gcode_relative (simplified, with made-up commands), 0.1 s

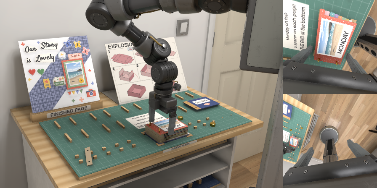R 305 -86 1318, 0 0 -100, 0 -100 0, 110. L 215 422 903, 0 0 -100, -63 -77 0, 110. Base. Camera -842 189 1448, 89 27 -37, 30 -95 3

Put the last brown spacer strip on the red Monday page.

T2 G91 G1 X-1.0 Y0.5 Z5.5
